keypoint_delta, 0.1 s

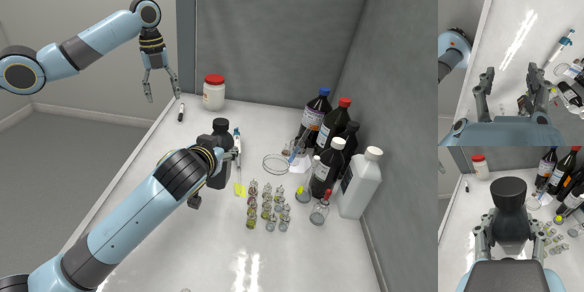R 29 388 521, 32 39 86, 94 -3 -33, 52. L -145 369 737, 15 99 -4, 95 -13 29, 65. Camera 579, 4 59 80, 100 -6 0

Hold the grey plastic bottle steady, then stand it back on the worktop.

R476516537463498499458499525 L513473482497499458501501527
